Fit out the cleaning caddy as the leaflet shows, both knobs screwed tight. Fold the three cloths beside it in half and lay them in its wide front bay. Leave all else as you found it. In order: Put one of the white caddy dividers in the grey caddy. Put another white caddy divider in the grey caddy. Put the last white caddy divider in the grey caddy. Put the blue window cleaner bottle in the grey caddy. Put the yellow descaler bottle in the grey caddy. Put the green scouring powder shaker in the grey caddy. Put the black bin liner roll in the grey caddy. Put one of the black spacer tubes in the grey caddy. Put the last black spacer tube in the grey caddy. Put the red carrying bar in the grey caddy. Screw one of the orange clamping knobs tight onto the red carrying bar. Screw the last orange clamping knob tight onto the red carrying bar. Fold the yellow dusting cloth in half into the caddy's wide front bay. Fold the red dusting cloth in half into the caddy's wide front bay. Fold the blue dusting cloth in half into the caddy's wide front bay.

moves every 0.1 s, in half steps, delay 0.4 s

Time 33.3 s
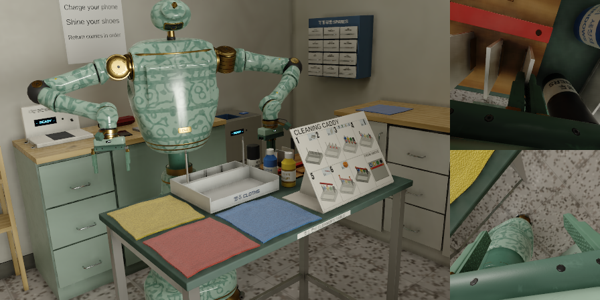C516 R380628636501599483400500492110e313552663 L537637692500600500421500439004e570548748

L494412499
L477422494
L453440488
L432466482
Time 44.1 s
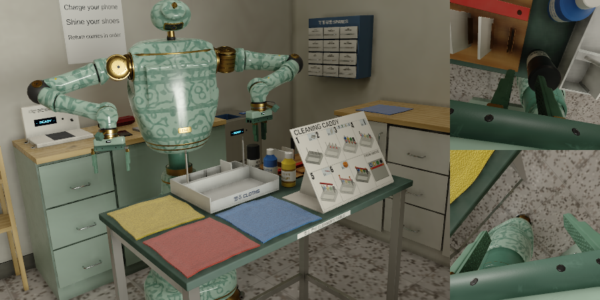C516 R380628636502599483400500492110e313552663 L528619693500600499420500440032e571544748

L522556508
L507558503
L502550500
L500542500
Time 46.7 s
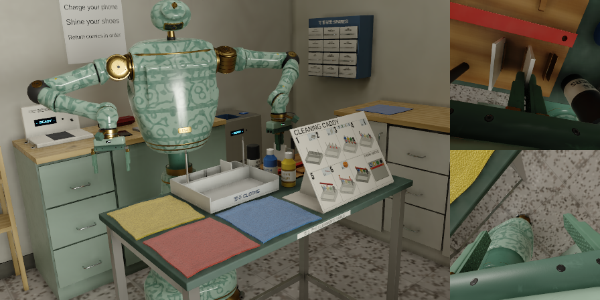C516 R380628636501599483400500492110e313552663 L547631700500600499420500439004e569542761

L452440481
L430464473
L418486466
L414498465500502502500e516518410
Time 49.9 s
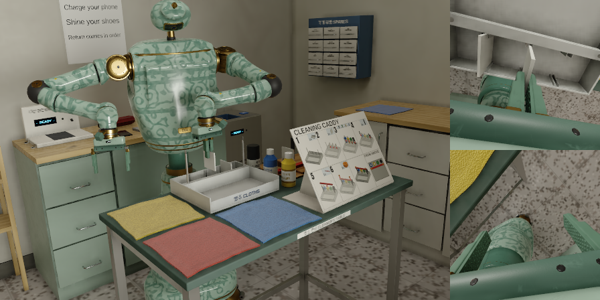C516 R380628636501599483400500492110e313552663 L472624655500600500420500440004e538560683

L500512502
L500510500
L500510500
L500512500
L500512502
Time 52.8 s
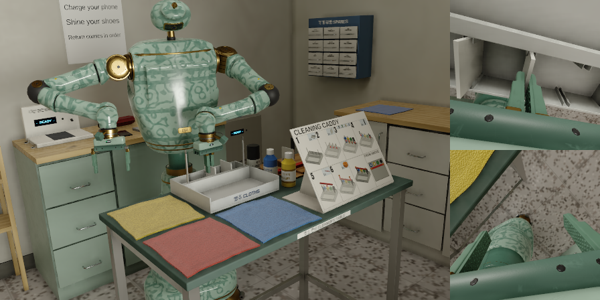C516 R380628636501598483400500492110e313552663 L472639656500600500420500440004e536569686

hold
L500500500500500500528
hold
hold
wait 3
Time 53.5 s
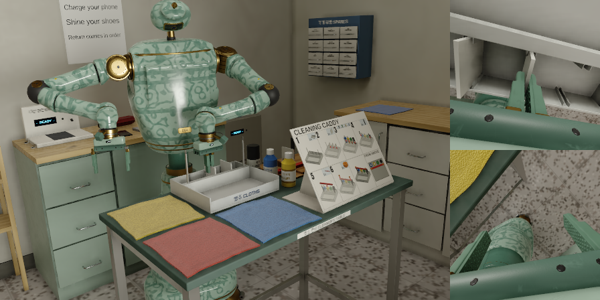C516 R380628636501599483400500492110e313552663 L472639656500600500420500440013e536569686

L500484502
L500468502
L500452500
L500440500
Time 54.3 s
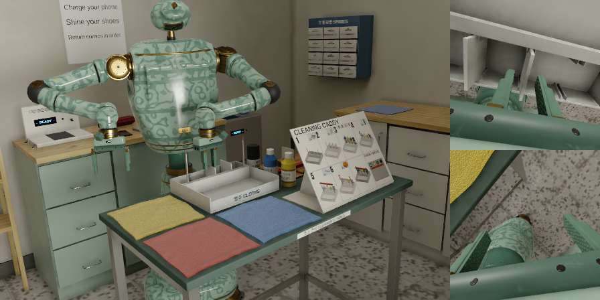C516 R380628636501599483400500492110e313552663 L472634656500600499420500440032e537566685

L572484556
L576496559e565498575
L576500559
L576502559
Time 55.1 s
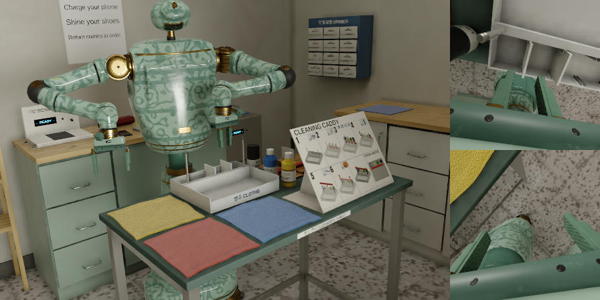C516 R380628636502599483400500492110e313552663 L490617669500600500420500440032e556553699

L577502555
L579502550
L584504547
L586504545
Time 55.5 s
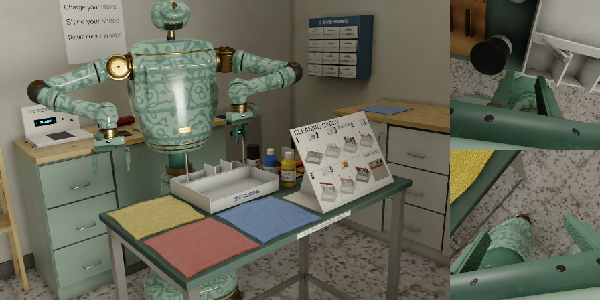C516 R380628636502599483400500492110e313552663 L507617681500600500420500440032e567551721

L583504543
L585504543
L586504545
L586506545502500500500
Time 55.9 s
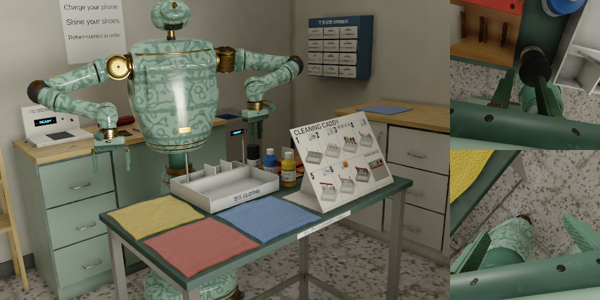C516 R380628636502599483400500492110e313552663 L524617692500600500420500440032e571546745

L579514540
L569524534
L545542524
L525556514
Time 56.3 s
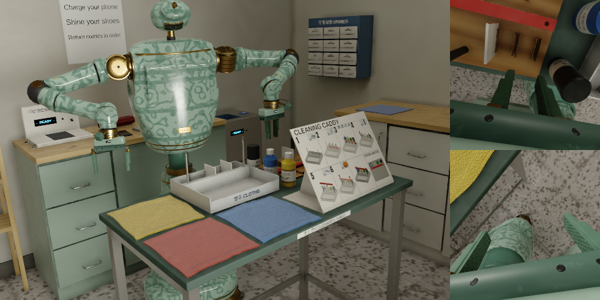C516 R380628636501599483400500492110e313552663 L542619700500600500420500440032e568539764

L509558504
L502552500
L498542498
L498534500
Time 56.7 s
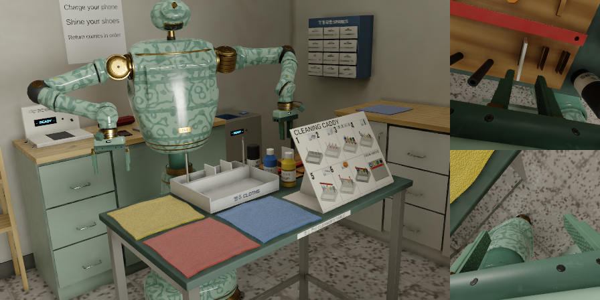C516 R380628636501599483400500492110e313552663 L556624707500600500420500440032e566536771

L500524500
L498516500
hold
hold
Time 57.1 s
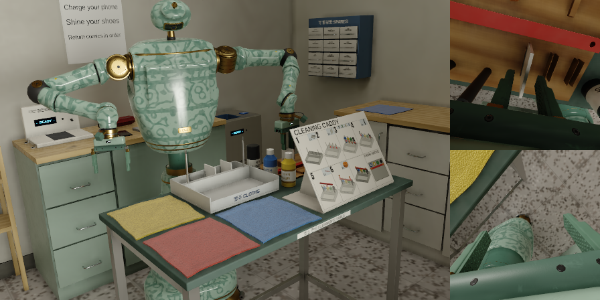C516 R380628636501599483400500492110e313552663 L557635708500600501420500440032e568539766

hold
L500500500
L500500500500500500468
hold
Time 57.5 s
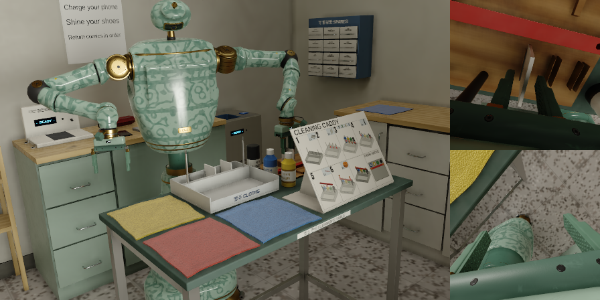C516 R380628636501599483400500492110e313552663 L557639708500600500420500439032e568541765

hold
hold
hold
hold
L500486500
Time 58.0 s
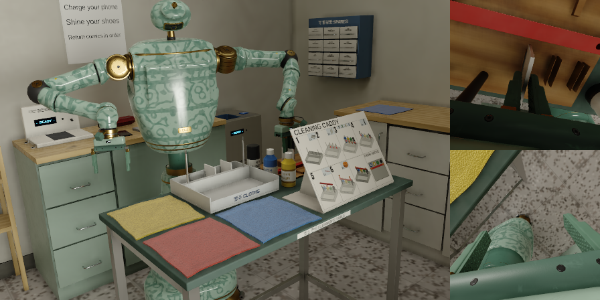C516 R380628636501599483400500492110e313552663 L557639708500600500420500439004e568541765

L500470500
L500454502
L500440500
L500426500500500500500
L500418500
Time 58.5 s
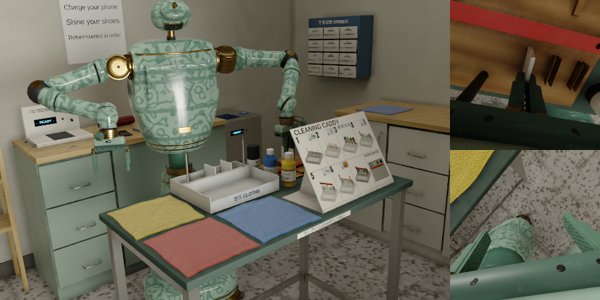C516 R380628636501599483400500492110e313552663 L557638708500600500420500439004e568540765

L498412498e488486533
L491412496
L469426486500500500500
L446446473
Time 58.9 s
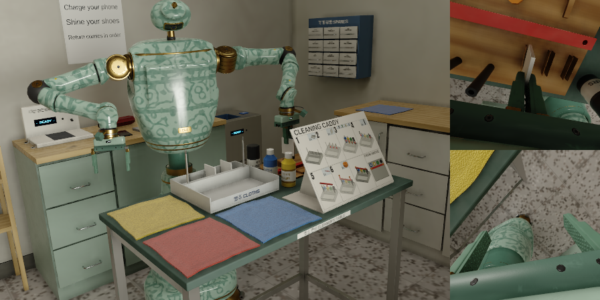C516 R380628636501599483400500492110e313552663 L557626708500600500420500440004e566536771

L428470465
L419490460
L415500461
L415500461
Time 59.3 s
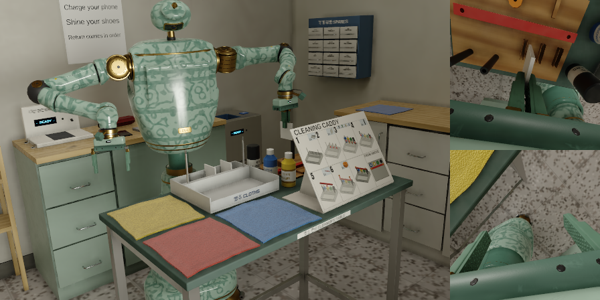C516 R380628636501598483400500492110e313552663 L554608706500600500420500440004e564534776

L415498459
L437500467
L468500484
hold
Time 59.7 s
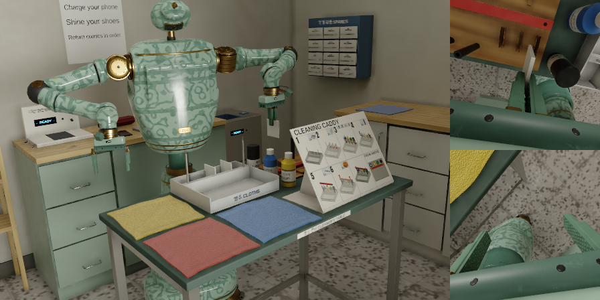C516 R380628636501599483400500492110e313552663 L538605699501600500420501440004e569538763

hold
hold
L488500490e503496481
L476500482500502500500
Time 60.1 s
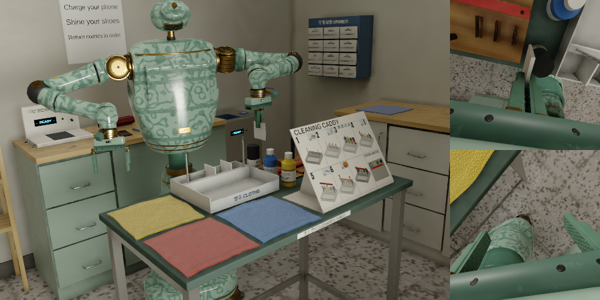C516 R380628635501599483400500492110e313552663 L525605693501600500420501440004e571543748

L464498472
L451498468
L436498463498500502500
L424498461
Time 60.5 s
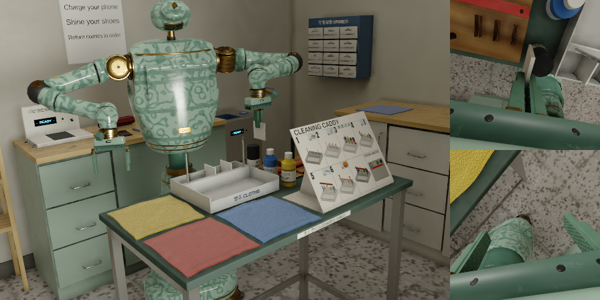C516 R380628636501598483400500492110e313552663 L524605692500600500420500440004e571543747

L417500459
L417502457
L422504452
L425506445
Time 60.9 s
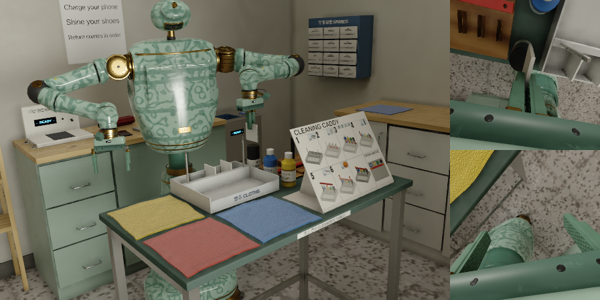C516 R380628636501599483400500492110e313552663 L514605686500600500420500440004e570545732

L428508442
L428508442
L430508442
L430508442e436514433
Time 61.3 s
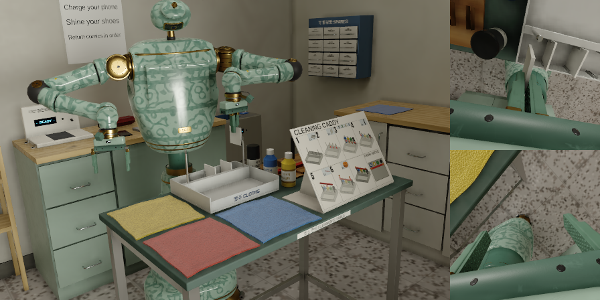C516 R380628636501599483400500492110e313552663 L497605677500600500420500440004e562548708

L428508440e434516439
L428508440e430514444
L432506442e432510452
L437508447e436512461
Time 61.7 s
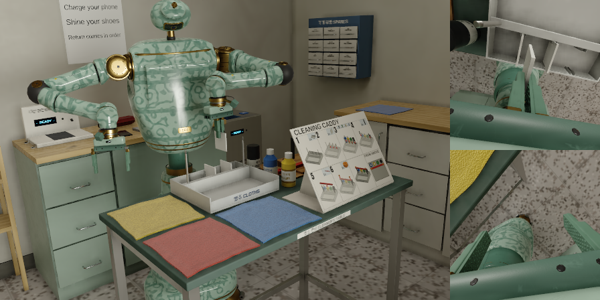C516 R380628636501599483400500492110e313552663 L482607665500600500420500440004e550549690

L444512451e439514469
L454520460e447518477
L469532473e463526489
L485538485e480532500
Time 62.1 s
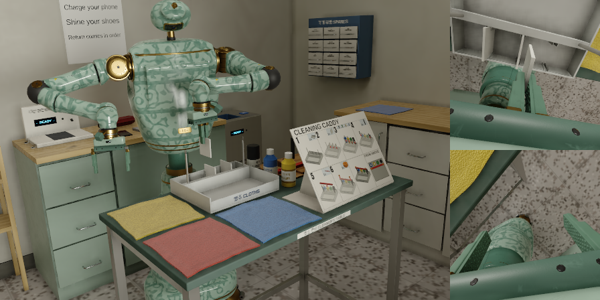C516 R380628636501599483400500492110e313552663 L467609653500600501420500440004e535552678

L495538493
L500534498
L502526500
L502516502
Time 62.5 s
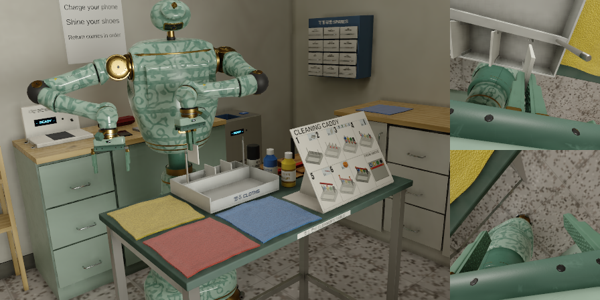C516 R380628636501599483400500492110e313552663 L456613644500600500420500440004e523555673

hold
hold
L500500500
hold
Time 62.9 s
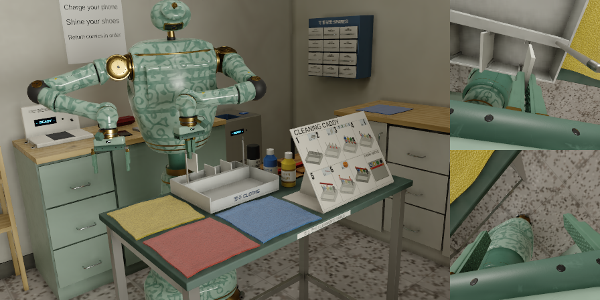C516 R380628636501599483400500492110e313552663 L455621643500600500420500440004e521560674

hold
L500502500
L502508500
L502512500500498498500
L502512502
L500510502
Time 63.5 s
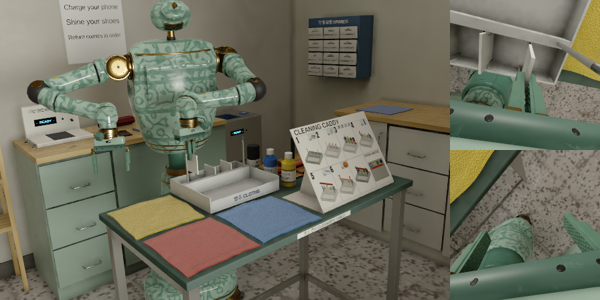C516 R380628636501599483400500492110e313552663 L455622644499600500420499440004e522561674

L500510502
L500510500
L500510500
L500510500
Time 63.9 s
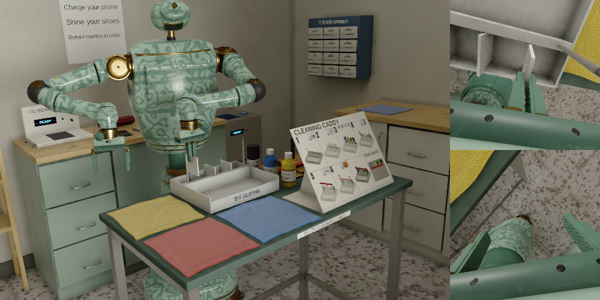C516 R380628636501599483400500492110e313552663 L456624643500600500420500440004e521562674

L500512502
L500498500
hold
hold
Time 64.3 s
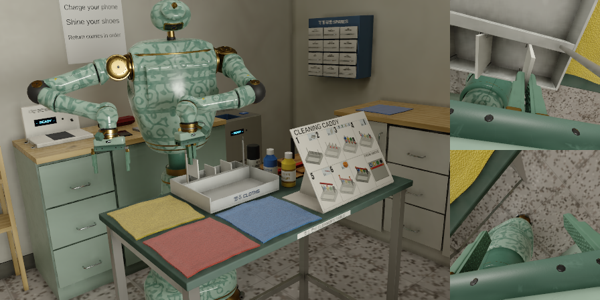C516 R380628636501599483400500492110e313552663 L456626643500600500420500440004e521564675

L500500502
hold
hold
L500500502
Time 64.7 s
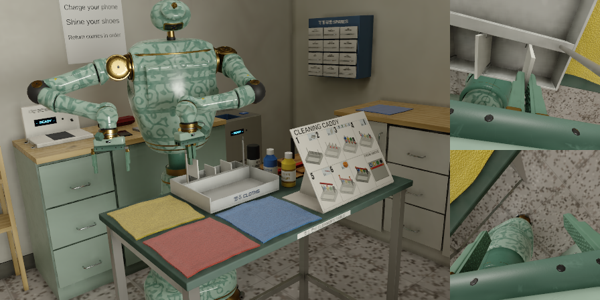C516 R380628636501599483400500492110e313552663 L456626643500600500420500440004e521564675

L501502504502500502500
L499506506
L499510506
L500498502502500500500
L500498502
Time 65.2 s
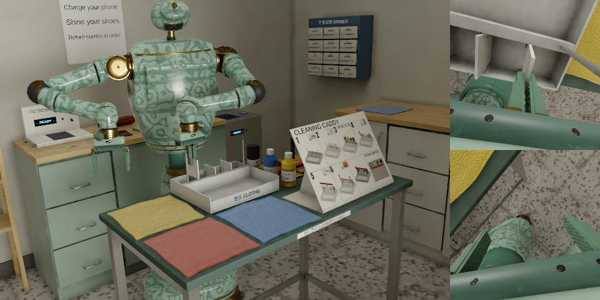C516 R380628636501599483400500492110e313552663 L456626643500600500420500440004e521564675

hold
hold
hold
hold
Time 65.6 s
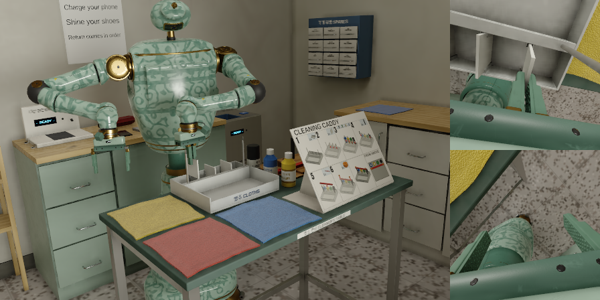C516 R380628636501599483400500492110e313552663 L456626644500600500420500440004e521564675

L500500502
L498502502
L498504502
L500508502
L500510502
L500512502
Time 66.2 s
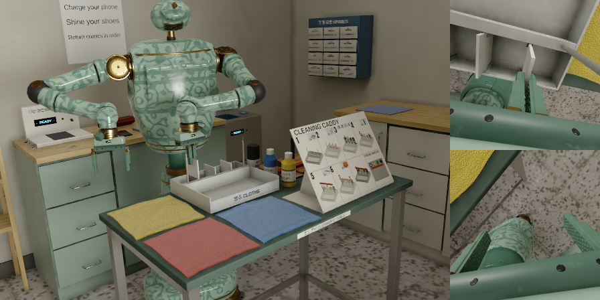C516 R380628636501599483400500492110e313552663 L456626644500600500420500440004e521564675

L500512500
L500510500
L500510500
L500510500
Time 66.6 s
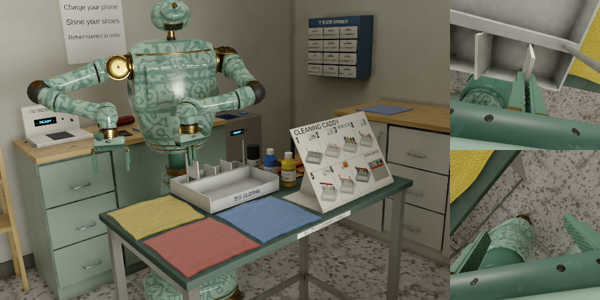C516 R380628636501599483400500492110e313552663 L456628644500600500420500440004e521565675

L500510502
L500510502
L500512500
L500512500
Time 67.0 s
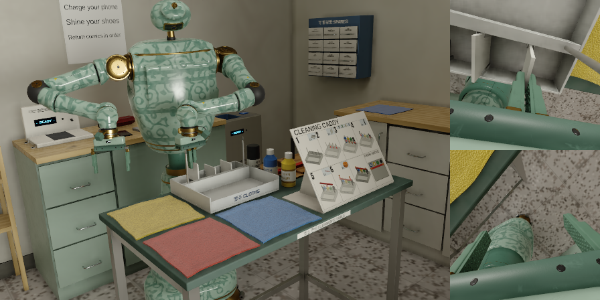C516 R380628636501599483400500492110e313552663 L456631644500600500420500440004e520566676

L500512502
L500510502
L500510500
L500510500
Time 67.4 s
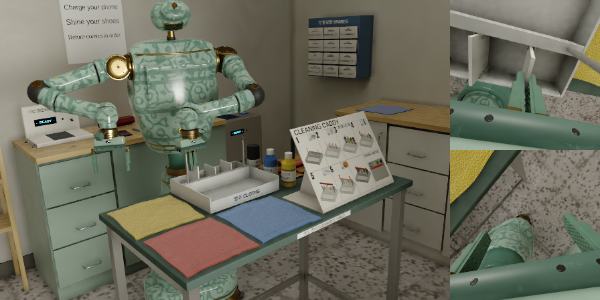C516 R380628636501599483400500492110e313552663 L456633644500600500420500440004e520568676

L500512502
L500512502
L500510500
L500510500
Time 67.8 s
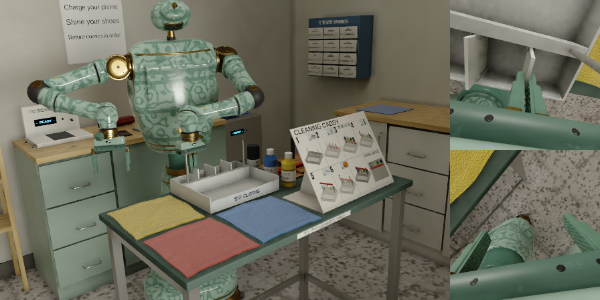C516 R380628636501599483400500492110e313552663 L456635644500600500420500440004e519569677

L500510500
L500508502
L500498502
hold
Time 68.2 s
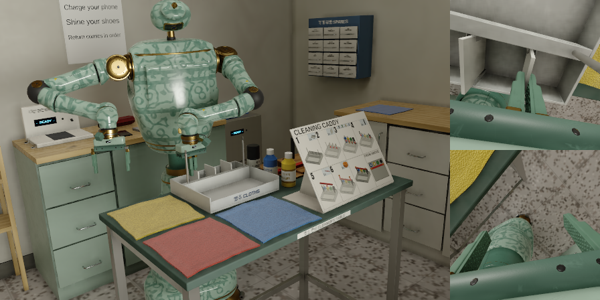C516 R380628636501599483400500492110e313552663 L456638644500600500420500440004e519571677

L500500500
hold
hold
hold
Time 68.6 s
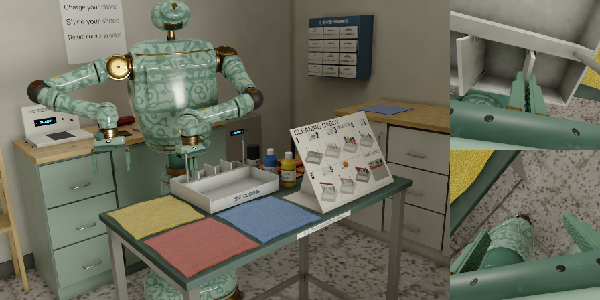C516 R380628636501599483400500492110e313552663 L456639644500600500420500440004e519571677

L500500500500500500530
hold
hold
hold
hold
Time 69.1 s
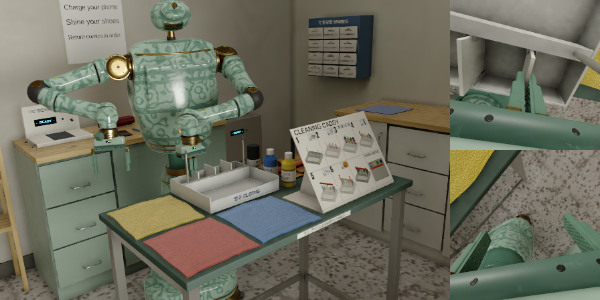C516 R380628636501599483400500492110e313552663 L456639644500600500420500440004e519571677

hold
L500486502
L500470502
L500454500
L500444500
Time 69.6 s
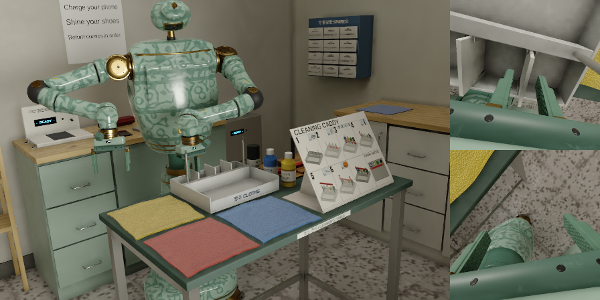C516 R380628636501599483400500492110e313552663 L456639644500600500420500440034e519571677

L506430501500502500500
L518424501500502500511
L544440498500500500500
L570460495
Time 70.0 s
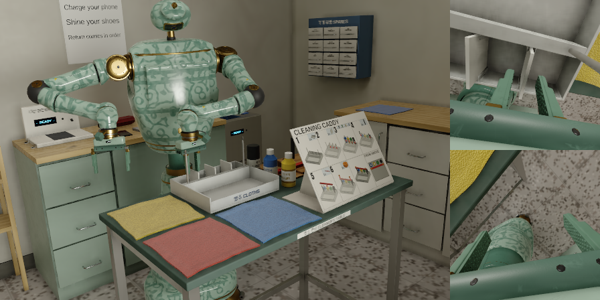C516 R380628636501599483400500492110e313552663 L456633644500600500420500440034e520568676

L586476494
L591484495e564494539
L591488495
L589488498500500500510
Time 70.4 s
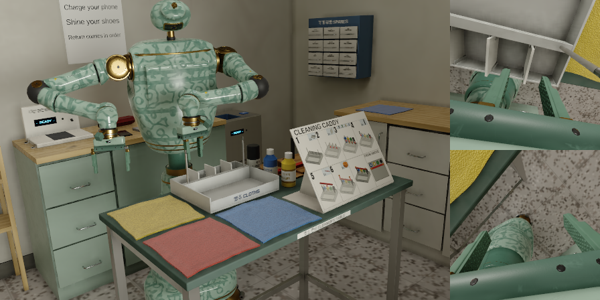C516 R380628636502599483400500492110e313552663 L460619644500600500420500440045e526558675

L590488503
L590490512
L587490520
L584490527
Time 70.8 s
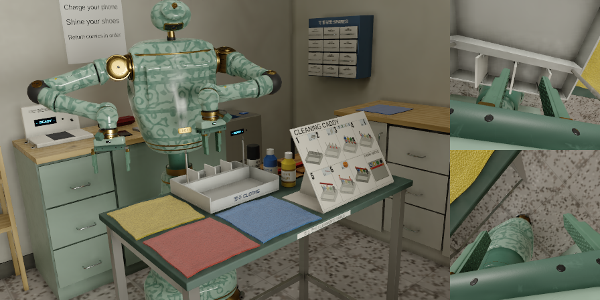C516 R380628636501599483400500492110e313552663 L478615642500600500420499440045e539556682

L582490535
L581492542e544496569
L580494544
L577494542502500500500
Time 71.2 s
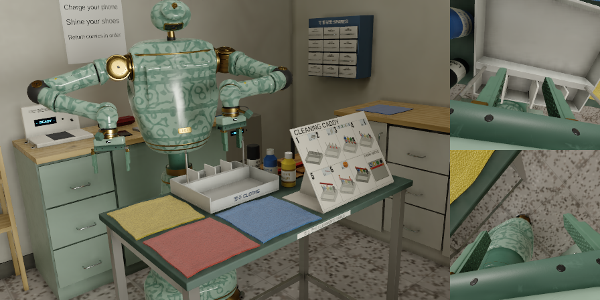C516 R380628636502599483400500492110e313552663 L498613644499600499420499440055e552553693

L575492541
L571496540
L560510536
L546528526
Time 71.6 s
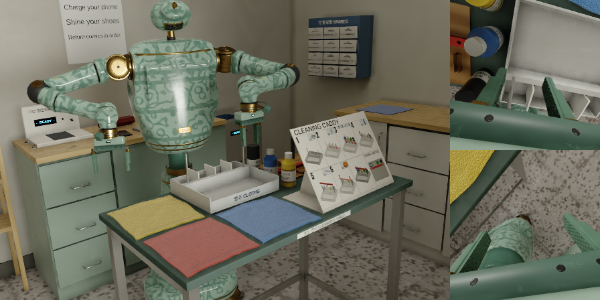C516 R380628636502599483400500492110e313552663 L515611652499600499420499440055e562552708

L525540514
L509544504
L500538502
L500532500
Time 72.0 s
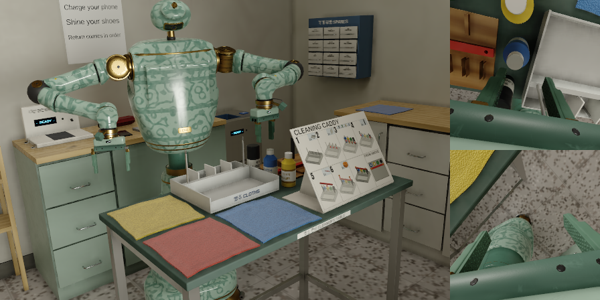C516 R380628636502599483400500492110e313552663 L530611659499600499420499440055e567550722

L500524500
L498514500
L498506500
hold
